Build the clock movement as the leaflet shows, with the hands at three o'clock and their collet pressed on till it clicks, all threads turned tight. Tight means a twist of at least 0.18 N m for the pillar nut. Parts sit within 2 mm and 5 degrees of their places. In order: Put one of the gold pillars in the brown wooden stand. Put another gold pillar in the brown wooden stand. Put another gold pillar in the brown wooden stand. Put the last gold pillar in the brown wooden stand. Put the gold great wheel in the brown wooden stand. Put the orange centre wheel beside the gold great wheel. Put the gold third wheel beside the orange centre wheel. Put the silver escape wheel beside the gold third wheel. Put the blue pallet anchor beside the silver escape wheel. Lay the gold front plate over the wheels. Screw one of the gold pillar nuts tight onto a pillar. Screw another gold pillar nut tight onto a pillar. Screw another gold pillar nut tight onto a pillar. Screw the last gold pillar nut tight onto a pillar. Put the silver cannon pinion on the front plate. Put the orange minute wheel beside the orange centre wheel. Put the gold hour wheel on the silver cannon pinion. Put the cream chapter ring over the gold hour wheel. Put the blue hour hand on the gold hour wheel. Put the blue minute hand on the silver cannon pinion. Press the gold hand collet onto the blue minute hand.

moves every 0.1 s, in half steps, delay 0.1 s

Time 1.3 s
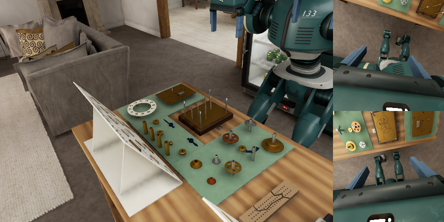C534 R542571475500600499440500580110e531529549 L607564454500600500440501580110e666523410

hold
B503497499
B511491498
B522482497
B531475495
B535471494
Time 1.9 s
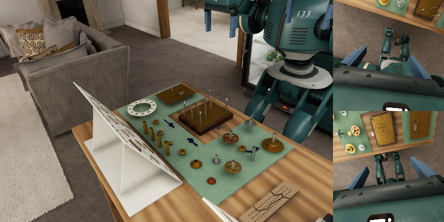C534 R534571476499600499441500581110e526529550 L599564454500600500441500581110e660523410

B536470494
B533472495
B525478496
B515487497
hold
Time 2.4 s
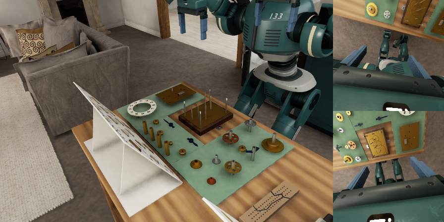C534 R511572479500600499442500582110e504529554 L575565457501600500442501582110e635523411

hold
hold
hold
hold
hold
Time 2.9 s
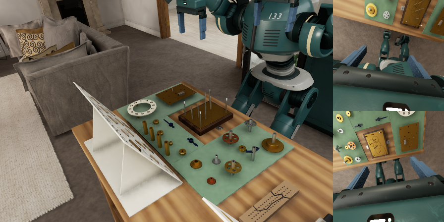C534 R511571480500600499442500582110e503529554 L575564457500600500442501582110e634523411

hold
R478508485499504504460 L496516471500500500460
R456518468497506508460 L490532440500500500460
R439538454497510510460 L487548414500500500460
R434556451497512510460 L486554407500500500460e521552464
R432568451496512512460 L486560407500500500460e520552468
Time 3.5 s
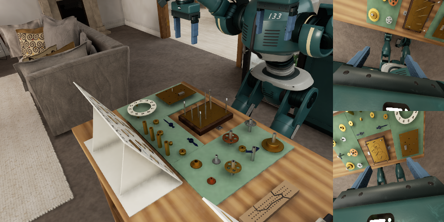C534 R503575474495600498446499584088e501531550 L573570446500600500442500582090e635530405

R432572451496510514460 L484564405500500500460e518552470
R434574451494510513468 L484568407498500500466e515550474
R435576453494512511500 L485572411e515548478
R435576453494512511500 L486578420e513548479
R437576454494512511500 L487582426e511544481
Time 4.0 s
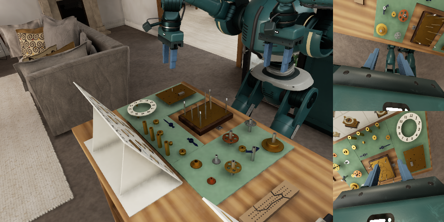C534 R486594462485599496455497589043e499540539 L569587422501600500443500582045e640543398

R437578456492512513500 L490592436e510542483
R437578456492510513500 L493596449500500502500e506540487
R439580456492510513500 L494586467e501532490
R441582456493512511500 L496566483e499522494
R445582459493512511500 L499536496
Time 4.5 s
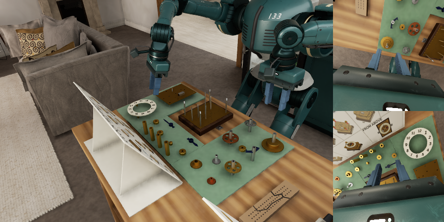C534 R470615450475597493465497594038e498552527 L567610407500600500443500582038e641554394

R446582463493510511500 L500514500
R459570471494508511500
R474554481495506509500
R487530490
R494512497498502502500
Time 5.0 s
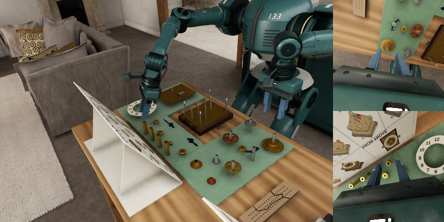C534 R458634441466594491473499596038e501566516 L567615406500600500443500582038e641555394

hold
hold
R500512500
R500526500
R502538498
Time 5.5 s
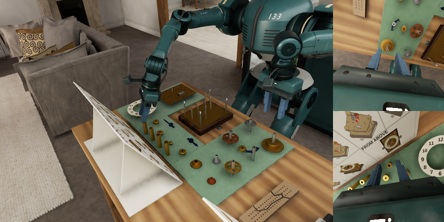C534 R458636441465593491474500597038e501568516 L567615407500600500443500582038e641555394

R502538498
R500534500
R500526500
R500516500
R500504500
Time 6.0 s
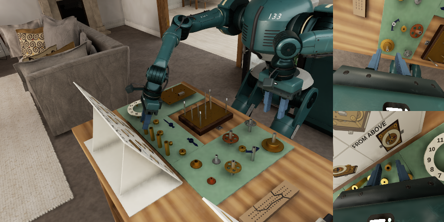C534 R458644441465593491474500597038e501573515 L567615407500600500443500582038e641555394

hold
hold
R500500500500500500462
hold
hold
hold
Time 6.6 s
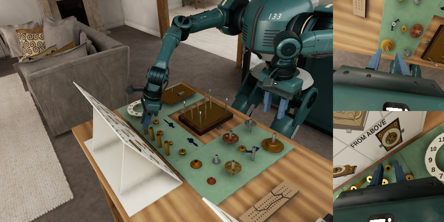C534 R458645441465593491474500597028e501573515 L567615407500600500443500582038e641555394

hold
hold
R500494500
R500484500
R500468500
